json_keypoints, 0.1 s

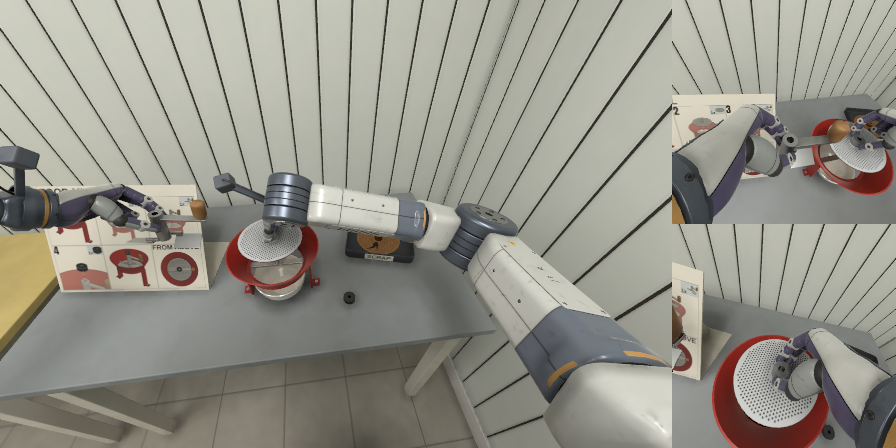R 558 91 1002, 8 38 -92, 98 -21 0, 21, tips 16 30 124, 24 65 125, 7 66 125, -10 43 56, -22 41 51. L 541 301 1075, 5 -64 -77, -100 -8 0, 16, tips 15 -30 124, 22 -61 126, 5 -62 125, -10 -43 56, -22 -42 50. Base. Camera 133 -10 1396, 74 -9 -67, -13 -99 0
{"right": {"points": [548.0, 44.6, 1112.1, 537.8, 94.8, 1001.8, 577.5, 86.5, 1001.7], "thumb": [15.5, 29.6, 124.2], "index": [23.7, 64.8, 125.3], "middle": [6.7, 65.5, 124.9], "ring": [-10.0, 42.5, 55.8], "little": [-21.7, 41.4, 51.0]}, "left": {"points": [534.9, 377.5, 1166.7, 522.7, 299.1, 1074.9, 559.0, 302.0, 1074.8], "thumb": [15.2, -30.2, 124.3], "index": [21.7, -61.4, 125.6], "middle": [5.5, -61.9, 125.0], "ring": [-10.1, -42.7, 55.8], "little": [-22.0, -42.1, 50.5]}, "base": [0.0, 0.0, 0.000]}

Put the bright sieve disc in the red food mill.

{"right": {"points": [547.8, 43.6, 1106.1, 544.9, 92.3, 995.8, 570.2, 87.0, 995.8], "thumb": [18.1, 49.6, 118.0], "index": [22.0, 54.2, 122.3], "middle": [6.1, 56.5, 121.2], "ring": [-10.1, 42.8, 55.6], "little": [-21.3, 41.4, 50.9]}, "left": {"points": [534.6, 377.6, 1167.3, 530.0, 299.6, 1075.6, 551.2, 301.3, 1075.6], "thumb": [19.5, -58.2, 113.3], "index": [20.1, -42.7, 118.3], "middle": [5.5, -52.0, 121.4], "ring": [-10.6, -42.3, 56.6], "little": [-21.6, -42.1, 50.3]}, "base": [0.0, 0.1, 0.000]}
